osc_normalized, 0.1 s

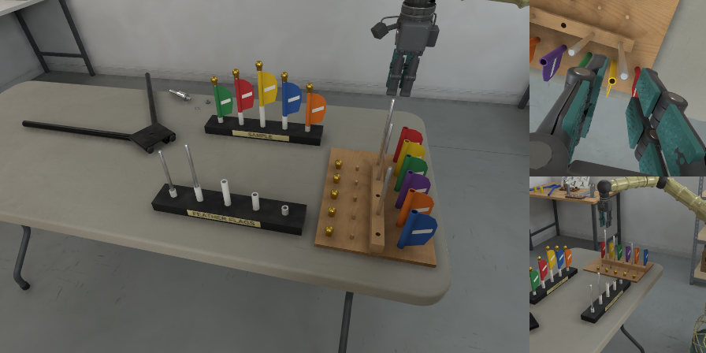R 739 -459 1032, 1 1 -100, 75 -66 0, 30. Camera 235 129 1394, 68 -31 -66, -45 -89 -5

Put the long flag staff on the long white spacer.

[-0.003, -0.018, -0.043, 0.000, 0.000, 0.000, 0.47]
